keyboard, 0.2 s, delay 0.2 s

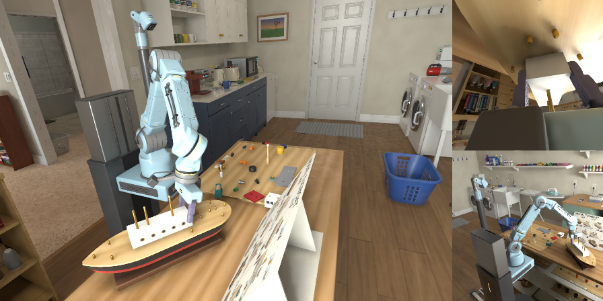R -157 434 619, -21 97 -12, 50 0 -86, 53. Base. Camera 1390, -2 39 92, 100 6 0

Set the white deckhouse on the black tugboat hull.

> a1 f1 w1 z10
